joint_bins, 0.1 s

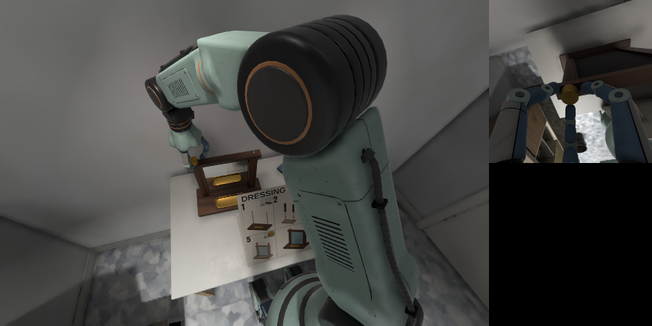R joints -27 24 89 -5 60 167, 461 236 271, 0 0 -100, -74 -67 0, 40, tips 0 -28 146, 24 14 146, -24 14 147. Torso joints 258. Base. Camera 45 188 758, 58 -18 -80, -30 -96 0

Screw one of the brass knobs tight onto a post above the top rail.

128 128 128 128 128 88 72 128 128 128 128 128 128 128 128 128 128 128 128 128
